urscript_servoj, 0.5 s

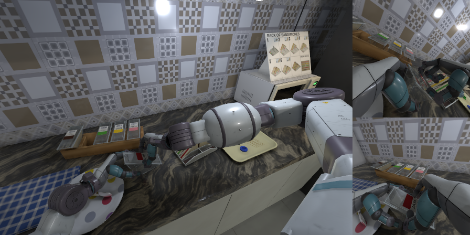R joints 95 69 -95 132 32 -49 106, 603 -160 88, 11 51 -86, 98 -20 1, 27, tips 24 26 134, 26 89 135, 9 56 79. L joints 38 22 -34 112 58 -47 47, 610 -127 61, -21 -88 -42, -97 23 0, 77, tips 22 -9 153, 30 -107 155, 5 -107 155. Torso joints 499. Base. Head -34 35. Camera 176 -50 594, 68 -46 -57, -56 -83 0
servoj([1.6499, 1.2020, -1.6544, 2.3057, 0.5500, -0.8538, 1.8546]) # right
rq_move(198) # right
set_thumb([0.024, 0.026, 0.134]) # right
set_index([0.026, 0.089, 0.135]) # right
set_middle([0.009, 0.056, 0.079]) # right
servoj([0.6711, 0.3794, -0.5917, 1.9490, 1.0116, -0.8241, 0.8235]) # left
rq_move(89) # left
set_thumb([0.022, -0.009, 0.153]) # left
set_index([0.030, -0.107, 0.155]) # left
set_middle([0.005, -0.107, 0.155]) # left
set_torso([0.499])
set_base([0.000, 0.000, 0.0000])
set_head([-0.5980, 0.6073])

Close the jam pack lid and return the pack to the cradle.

servoj([1.6497, 1.2009, -1.6545, 2.3059, 0.5496, -0.8553, 1.8552]) # right
rq_move(230) # right
set_thumb([0.026, 0.046, 0.127]) # right
set_index([0.028, 0.069, 0.127]) # right
set_middle([0.009, 0.055, 0.080]) # right
servoj([0.6776, 0.4069, -0.5732, 1.9583, 1.0495, -0.8314, 0.8157]) # left
rq_move(79) # left
set_thumb([0.022, -0.006, 0.153]) # left
set_index([0.030, -0.109, 0.155]) # left
set_middle([0.005, -0.109, 0.155]) # left
set_base([0.000, 0.000, -0.0002])
